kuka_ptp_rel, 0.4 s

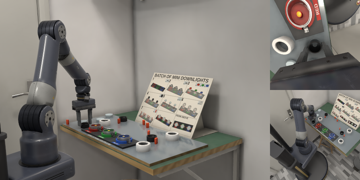R joints -20 29 100 0 52 125, 430 132 38, 0 0 -100, -97 26 0, 49. Torso joints 425. Base. Camera -649 -1051 453, 78 61 -16, 61 -79 -3

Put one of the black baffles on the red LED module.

PTP_REL {A1 0.14, A2 -0.13, A3 0.01, A4 0.40, A5 -0.14, A6 -0.40}
GRIP(34.9)
